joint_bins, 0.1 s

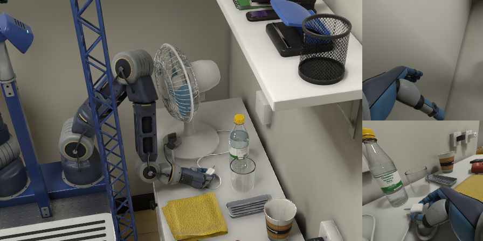R joints 98 33 -41 141 -48 -73 99, 16 -550 26, 54 -70 -47, -80 -60 -3, 12, tips 12 22 104, 13 55 105, 5 37 54, -8 36 48. L joints 45 -6 17 109 98 97 -37, 543 65 451, -19 -97 -15, -89 24 -40, 81, tips 13 10 103, 18 -89 104, 3 -89 105, -11 -90 102. Torso joints 363. Camera -1268 -312 1255, 79 -10 -61, -16 -98 -6

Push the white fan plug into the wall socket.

131 131 130 128 129 122 128 0 128 128 128 128 128 128 128 128 128 128 128 128 128 128 128 128 128 128 128 255 128 128 128 128 128 128 128 128 128 128 128 128 128
